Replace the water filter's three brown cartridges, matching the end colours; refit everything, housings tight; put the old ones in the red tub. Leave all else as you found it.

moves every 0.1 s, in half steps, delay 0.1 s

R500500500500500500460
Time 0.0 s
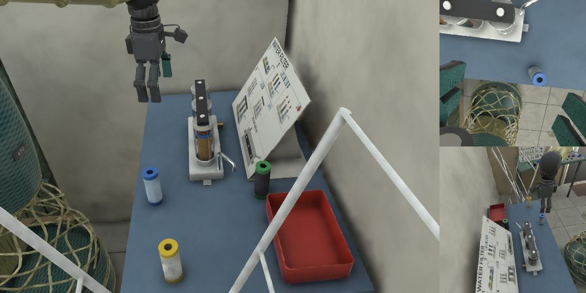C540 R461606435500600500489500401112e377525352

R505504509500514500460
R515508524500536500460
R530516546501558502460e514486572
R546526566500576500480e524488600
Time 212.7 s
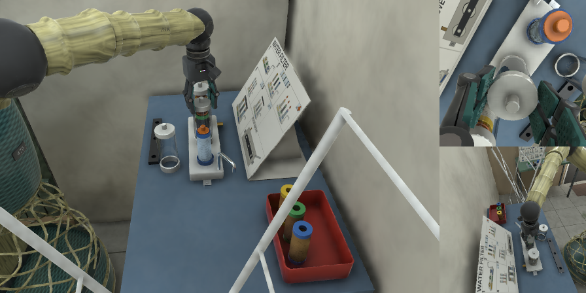C540 R485639470500600500404500473056e418556372

R500500500498586501500e467452544
R500502500499568503500e455438562
R500502500499554503500e451438574
R500502500499542503500e457450569
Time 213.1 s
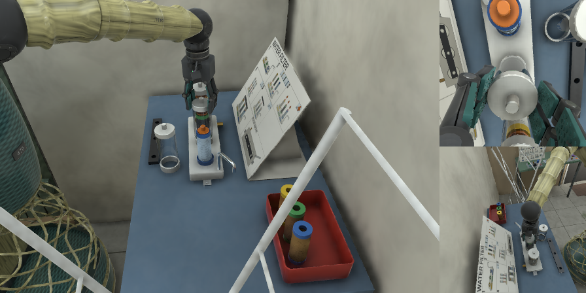C540 R485639470501600501407500537056e411545382

R500502500499534503500e465462560
R500502500498524501500
R502502499498516501500e488488526
R500500500500498500500e500500500
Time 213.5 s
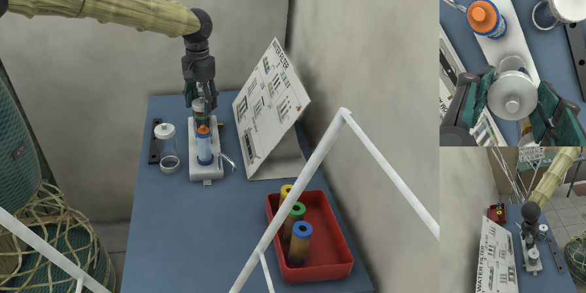C540 R485639470501600500418500558056e403536393

hold
hold
hold
hold
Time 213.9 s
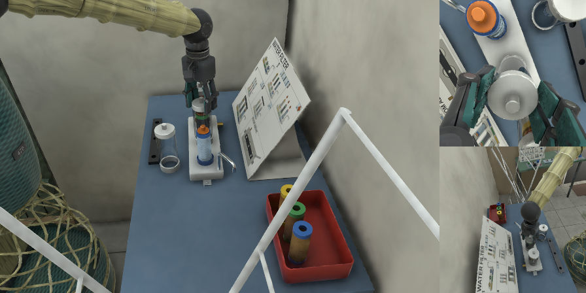C540 R485639470501600500419500558056e403536393

R500500500500504500500
R500500500500510500520
R500500500498510501500
hold
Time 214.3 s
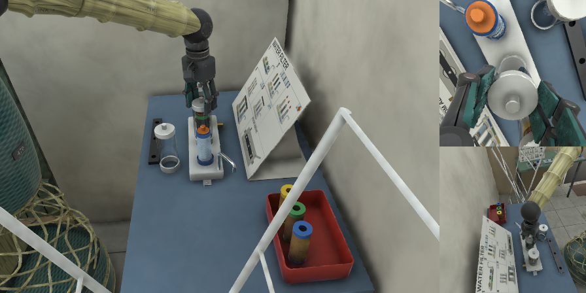C540 R485639470501600500420500560056e403536394

R500500500
R500496500500498500500e495496504
R500482500500484500500e485486512
R498464501500466500500e473476520
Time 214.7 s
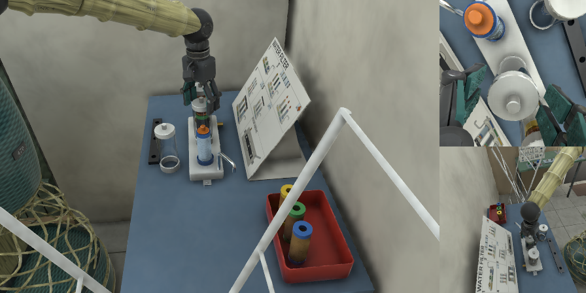C540 R485639469500600500421500561076e402535395

R495442498500448500500e472476504
R488432492500436500500
R468448471500432500500
R445476450500432500500e479486410
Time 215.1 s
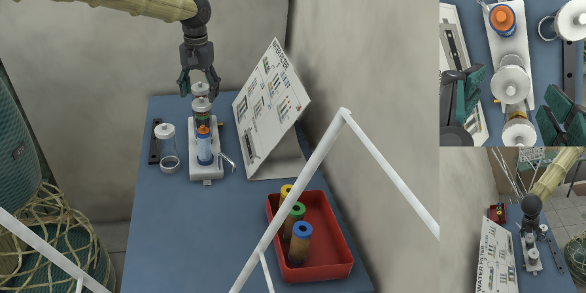C540 R484628469500600500404500529076e397531395

R426500438500432500500e477490393
R423518435501432502500e479498391
R426534438501432502500e485508397
R433544446500432500500e494516408
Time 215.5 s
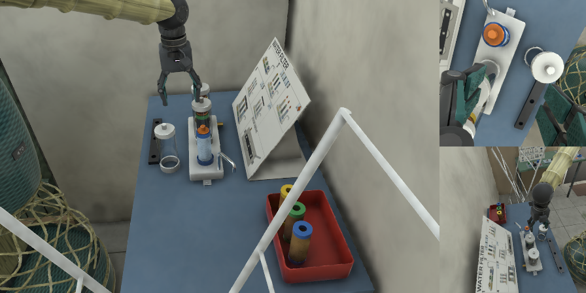C540 R470626457501600500402501478076e392529373

R454544464498442501500e505524434
R476538481499458503500e516526462
R493524494499476503500
hold
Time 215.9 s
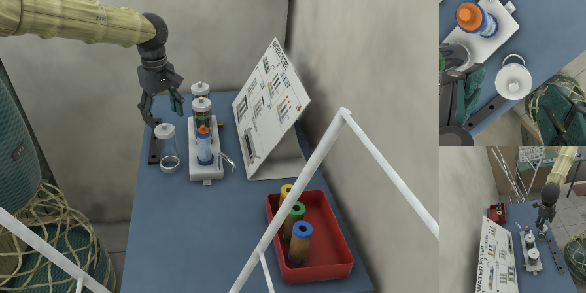C540 R460635448501600500420501439076e392533358

R498500501
hold
hold
hold
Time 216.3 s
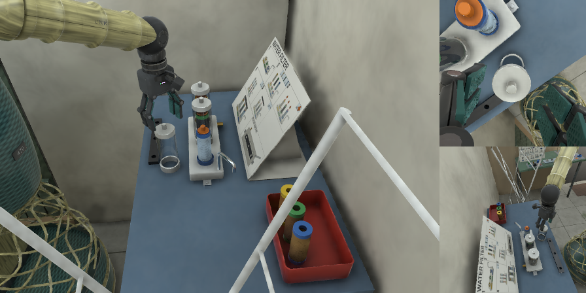C540 R459636448500600500423500436076e393533358

R501510502
R501524502
R501540502
R500546500e520514503
